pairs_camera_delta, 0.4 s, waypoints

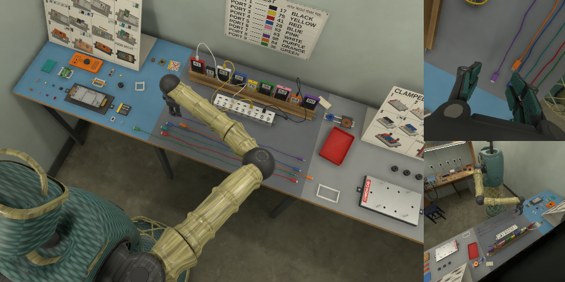R -159 -161 1515, 3 28 96, -20 94 -27, 61. Base. Camera 2242, 0 -38 -93

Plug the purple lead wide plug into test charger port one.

position x=-18 y=+5 z=+17 rotation rx=-5.4 ry=-0.5 rz=+6.3 grip=-1 | base forward=+0 left=+0 turn_left=+0.0
